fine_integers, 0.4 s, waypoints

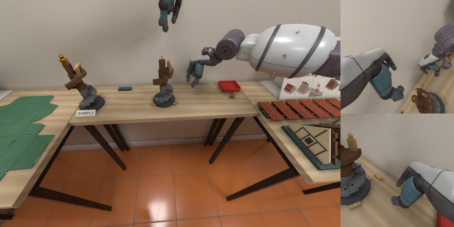R 827 -159 73, -7 25 -97, 97 26 0, 22, tips 21 28 153, 23 88 155, 9 54 93. L 792 -38 341, 19 10 -98, -90 43 -13, 40, tips 22 -16 146, 22 -100 148, 9 -54 93. Base. Camera 256 -5 433, 68 -4 -73, -6 -100 0
82713,-15898,7342,-17804,-23194,-2375,2227,2090,2849,15289,2252,8842,15478,874,5389,9315,79200,-3828,34065,-15773,24669,-195,4028,2217,-1633,14584,2174,-9981,14794,874,-5421,9294,0,0,0

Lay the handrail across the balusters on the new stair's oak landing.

82719,-15887,7347,-17801,-23193,-2371,2228,2103,2909,15292,2228,8786,15442,871,5449,9258,81085,-3882,33046,-11903,26856,-310,3984,2081,-1668,14508,2189,-9908,14630,872,-5419,9303,2,2,0
